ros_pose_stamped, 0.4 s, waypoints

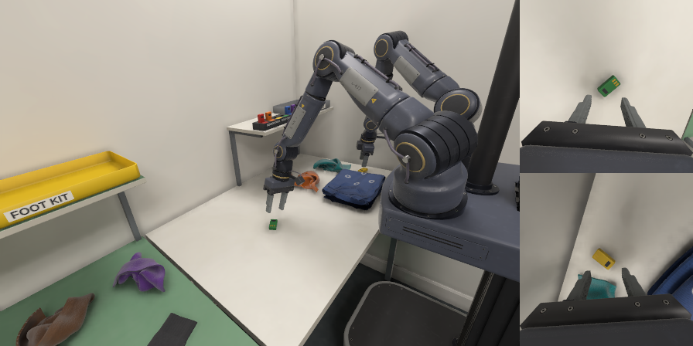R 408 -393 71, 17 -18 -97, -50 83 -24, 56. L 506 208 70, 11 23 -97, 19 95 25, 54. Base. Camera -5 784 563, 65 -65 -41, -73 -67 -9
right_pose: {position: {x: 0.4079, y: -0.3927, z: 0.0707}, orientation: {x: -0.266, y: 0.956, z: -0.109, w: 0.061}}
right_gripper: {position: 0.0557}
left_pose: {position: {x: 0.5063, y: 0.2078, z: 0.0702}, orientation: {x: 0.103, y: 0.986, z: 0.122, w: 0.042}}
left_gripper: {position: 0.0538}
base: {forward: 0.0000, left: 0.0000, turn_left: 0.000}

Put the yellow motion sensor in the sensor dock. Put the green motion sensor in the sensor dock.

right_pose: {position: {x: 0.4115, y: -0.3855, z: 0.0699}, orientation: {x: -0.395, y: 0.908, z: -0.135, w: -0.036}}
right_gripper: {position: 0.0527}
left_pose: {position: {x: 0.5123, y: 0.2037, z: 0.0692}, orientation: {x: 0.237, y: 0.961, z: 0.129, w: -0.055}}
